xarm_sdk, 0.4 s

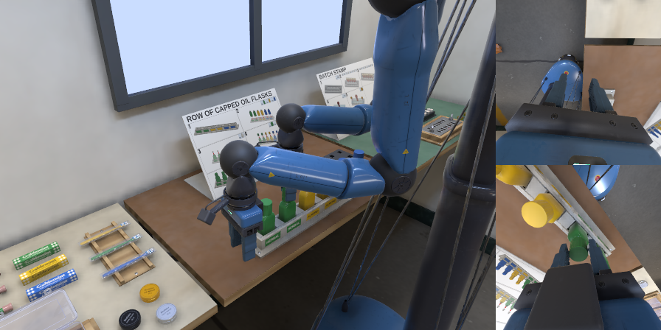R 310 96 130, 0 -1 -100, -61 79 0, 40. L 301 370 147, 0 0 -100, 86 -51 0, 43. Base. Camera -23 905 710, 43 -76 -49, -87 -48 -2
right.set_servo_cartesian([309.8, 96.1, 130.3, -179.7, -0.1, -142.4])
right.set_gripper_position(359)
left.set_servo_cartesian([300.7, 370.4, 147.4, 179.9, 0.2, 59.7])
left.set_gripper_position(387)
base.move(0.0, 0.0, 0.0)

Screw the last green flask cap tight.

right.set_servo_cartesian([310.1, 96.5, 130.1, -179.7, -0.1, -139.7])
right.set_gripper_position(205)
left.set_servo_cartesian([300.5, 370.4, 147.4, 179.9, 0.2, 59.7])
base.move(0.0, 0.1, 0.0)
